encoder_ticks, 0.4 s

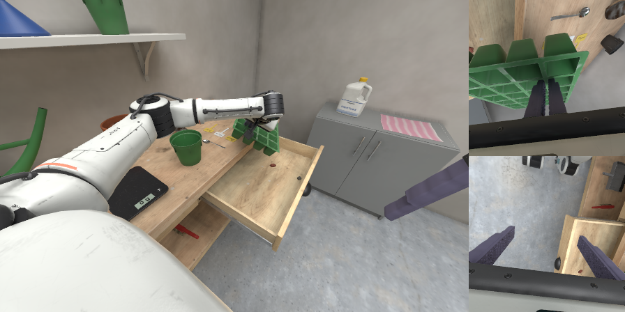R joints 102 45 -73 108 -68 100 -111, 400 -145 384, 0 21 -98, 0 98 21, 128. L joints 88 36 -89 81 36 -93 57, 674 359 302, 53 59 -61, -38 81 45, 7. Torso joints 364. Head 35 39. Camera 140 50 623, 63 45 -63, 58 -81 0
3213,2560,1217,3274,1273,3190,783,128,3052,2457,1040,2974,2462,991,2700,7,364,2452,2492

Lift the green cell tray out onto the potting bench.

3212,2560,1217,3274,1273,3190,783,128,2989,2530,1128,2850,2486,1201,2737,0,364,2452,2492
